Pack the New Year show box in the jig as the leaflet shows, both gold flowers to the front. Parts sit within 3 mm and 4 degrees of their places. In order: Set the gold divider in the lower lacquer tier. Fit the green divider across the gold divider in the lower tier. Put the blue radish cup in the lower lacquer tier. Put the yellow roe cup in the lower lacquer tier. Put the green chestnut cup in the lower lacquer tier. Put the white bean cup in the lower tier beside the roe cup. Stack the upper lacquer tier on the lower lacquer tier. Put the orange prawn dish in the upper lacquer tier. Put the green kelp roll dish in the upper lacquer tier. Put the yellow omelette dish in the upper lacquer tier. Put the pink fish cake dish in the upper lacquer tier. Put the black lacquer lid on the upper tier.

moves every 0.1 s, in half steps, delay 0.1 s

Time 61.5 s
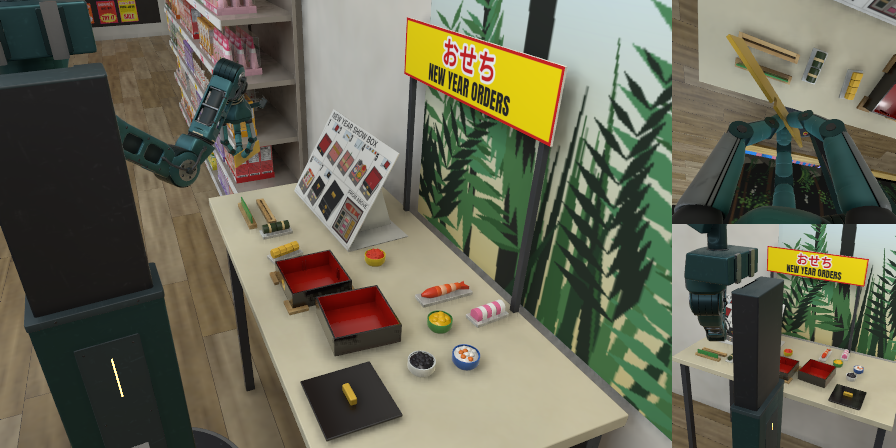C530 R431646601502600498517498402001t500494652i511506653m494504652e401632550

B429502497
B429502499
B430502499
B431502500
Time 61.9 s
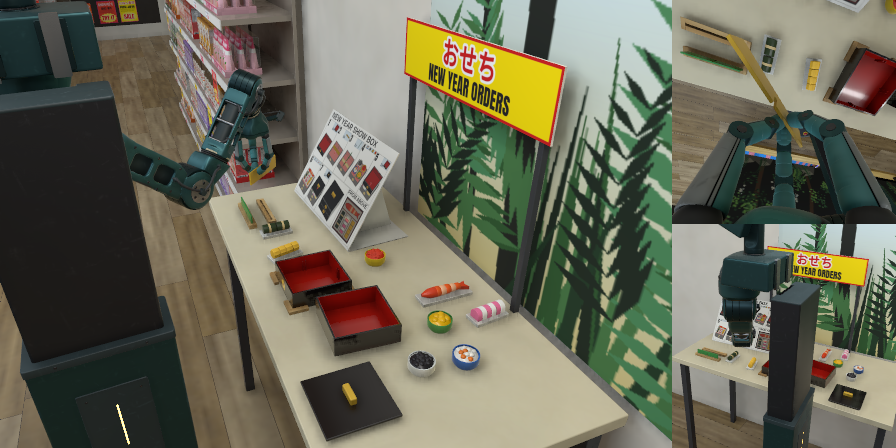C530 R447646569502600498516498401001t500494652i511506653m494504652e418632515

B434502502
B438501503
B443501504
B448501503
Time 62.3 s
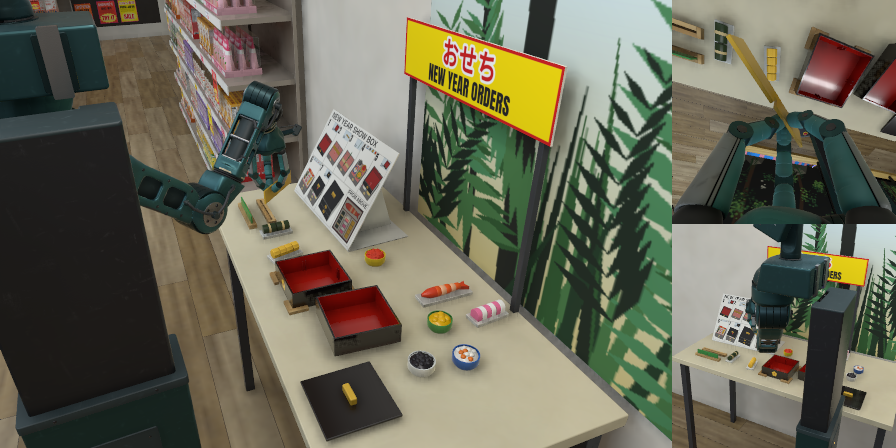C530 R457646547502600498516498401001t500494652i511506653m494504652e427632495

B454501502
B461501502
B469501502
B477501503
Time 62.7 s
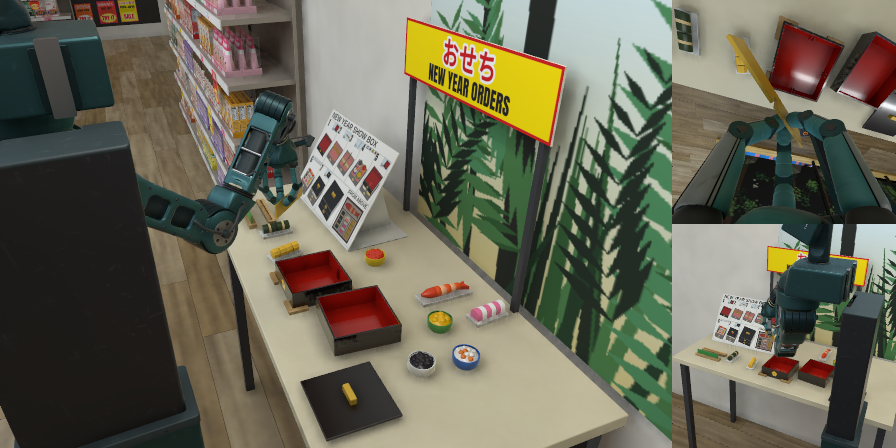C530 R465646529502600498516498401001t500494652i511506653m494504652e435632477

B485501503
B493501502
hold
hold
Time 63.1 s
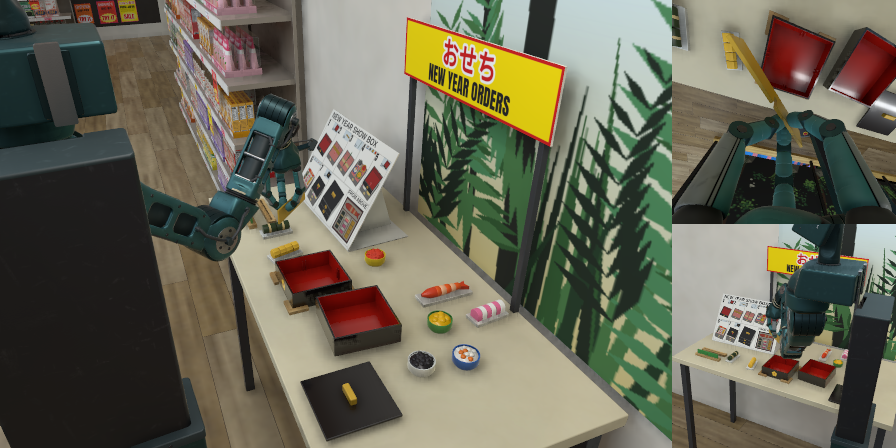C530 R466646525502600498517498401001t500494652i511506653m494504652e438632470

hold
hold
hold
hold
